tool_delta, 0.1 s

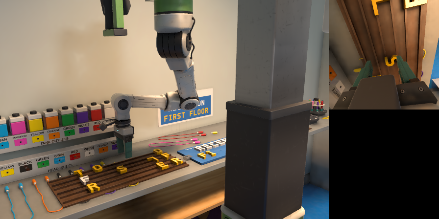R -188 469 1189, 1 100 0, 57 0 -82, 64. Base. Camera 1406, -1 23 97, 100 2 0

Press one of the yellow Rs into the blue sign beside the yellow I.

R445528500500499500500 B500500500
